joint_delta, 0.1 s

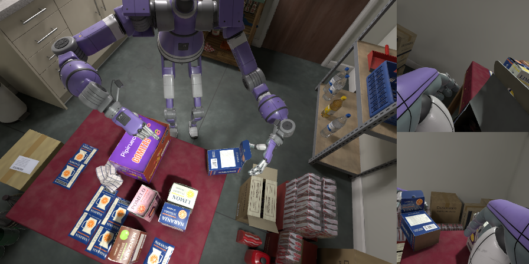R joints 92 64 -59 102 107 -47 -3, 541 -166 221, -6 48 -88, 81 54 24, 54, tips 15 -1 124, 15 94 125, 7 43 75, -10 40 66. L joints 66 27 0 51 89 -71 -10, 628 237 76, -5 -89 -46, -100 6 0, 96, tips 15 25 116, 21 -116 118, 4 -117 119, -12 -117 116. Torso joints 379. Base. Camera 930 -70 877, -49 11 -87, 12 99 7

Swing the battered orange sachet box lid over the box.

Rt500501500i500500500m500500500r500500500 L478480495528490523509500t500496502i500503502m500504502r500503501 B500500500
